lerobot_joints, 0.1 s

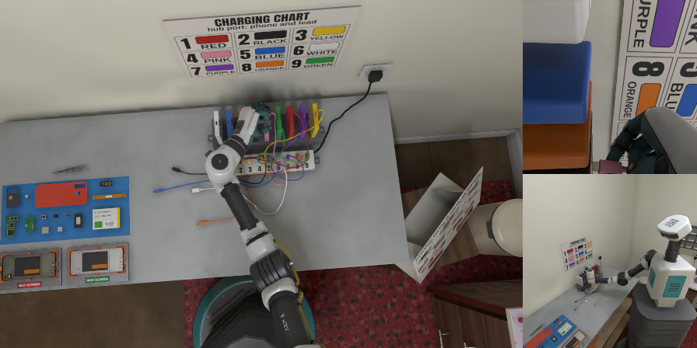R joints 33 14 51 -69 -65 38, 547 -533 1000, -27 -82 -50, 80 -48 36, 0, tips 14 36 105, 19 55 108, 7 45 62, -10 43 56, -22 42 51. Torso joints 430. Base. Camera 283 -297 2091, 14 -10 -99, -63 -78 -1
{"j1.pos": 32.8, "j2.pos": 14.2, "j3.pos": 50.8, "j4.pos": -69.1, "j5.pos": -64.8, "j6.pos": 37.8, "grip.pos": 0, "thumb_x.pos": 13.5, "thumb_y.pos": 36.1, "thumb_z.pos": 105.3, "index_x.pos": 18.8, "index_y.pos": 55.5, "index_z.pos": 108.2, "middle_x.pos": 6.7, "middle_y.pos": 44.7, "middle_z.pos": 62.3, "ring_x.pos": -10.1, "ring_y.pos": 42.6, "ring_z.pos": 55.8, "little_x.pos": -22.0, "little_y.pos": 42.2, "little_z.pos": 50.8, "t1.pos": 430.2, "forward.pos": 0.0, "left.pos": 0.0, "turn_left.pos": 0.0}

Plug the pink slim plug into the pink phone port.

{"j1.pos": 32.9, "j2.pos": 13.9, "j3.pos": 50.8, "j4.pos": -69.4, "j5.pos": -65.1, "j6.pos": 37.7, "grip.pos": 0, "thumb_x.pos": 21.8, "thumb_y.pos": 57.8, "thumb_z.pos": 93.6, "index_x.pos": 23.6, "index_y.pos": 33.9, "index_z.pos": 91.1, "middle_x.pos": 6.7, "middle_y.pos": 44.7, "middle_z.pos": 62.2, "ring_x.pos": -10.5, "ring_y.pos": 42.1, "ring_z.pos": 56.4, "little_x.pos": -21.6, "little_y.pos": 42.2, "little_z.pos": 50.7, "t1.pos": 430.2, "forward.pos": 0.2, "left.pos": 0.2, "turn_left.pos": 0.0}
